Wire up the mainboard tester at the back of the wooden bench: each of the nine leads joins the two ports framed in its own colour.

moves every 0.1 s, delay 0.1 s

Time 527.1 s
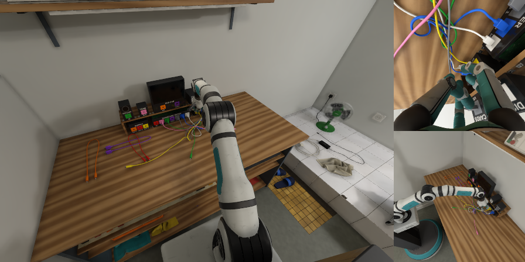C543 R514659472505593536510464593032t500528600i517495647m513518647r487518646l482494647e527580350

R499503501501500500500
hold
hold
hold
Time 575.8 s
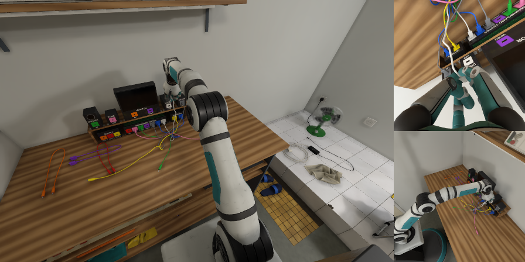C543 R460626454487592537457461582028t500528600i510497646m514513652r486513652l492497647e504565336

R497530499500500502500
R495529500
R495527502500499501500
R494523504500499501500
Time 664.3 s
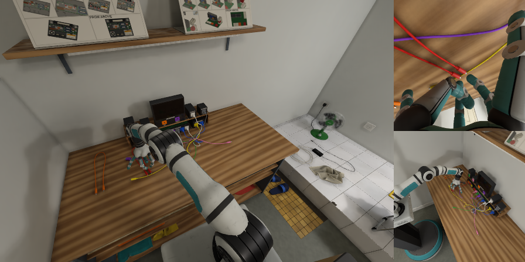C543 R423705397516595473549469419035t500528600i611464630m514520646r486520647l390464631e475601345

R499511497i500500499
hold
hold
hold
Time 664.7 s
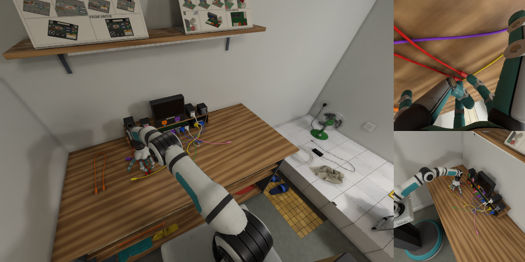C543 R423710396516595473549469419035t500528600i611464630m514520646r486520647l388464629e474604345

R502503499
R502508499
R502508499
R501505499
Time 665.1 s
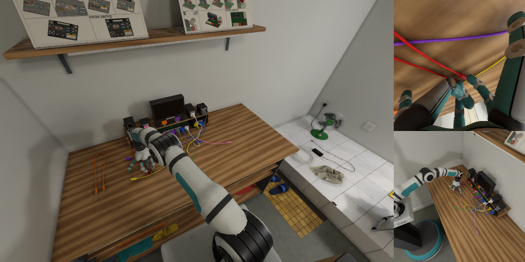C543 R423712396516595473549468419035t500528600i610464630m514520646r486520647l388464629e474605345

R501502499
R501501499
hold
hold
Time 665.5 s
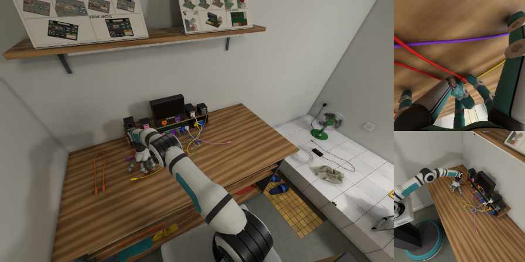C543 R423713396516595473549469419035t500528600i610464630m514520646r486520647l388464629e474607345

hold
Rm497496500r503496500
hold
Rm497496500r503496500
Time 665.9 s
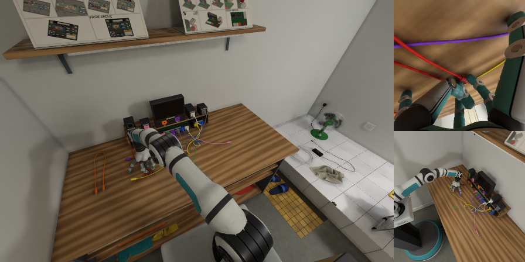C543 R423713396516595473549469419033t500528600i610464630m513518646r487519647l388464629e474607345

Rm497496500r503496500
Rm497496500r503496500
Rm497496500r503496500
Rm496496500r503496500
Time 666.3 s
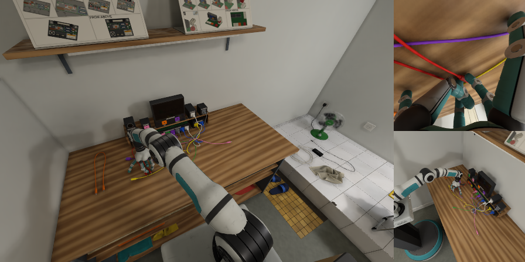C543 R423713396516595473549468419029t500528600i610464630m512516648r488517648l388464629e474607345

Rm495496499r504494498
Rm493494497r506493496
Rm493494496r507492495
Rm493496496r508494495
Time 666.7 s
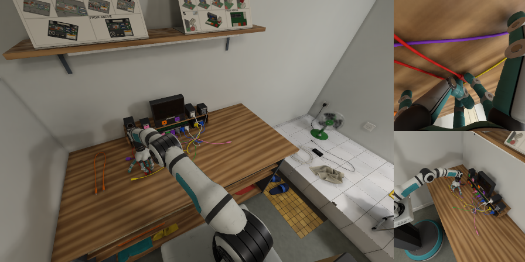C543 R423713396516595473549468419027t500528600i610464630m511514649r488514648l388464629e474607346

Rr509496496
Rm495497497r510499496
hold
Rr511502496
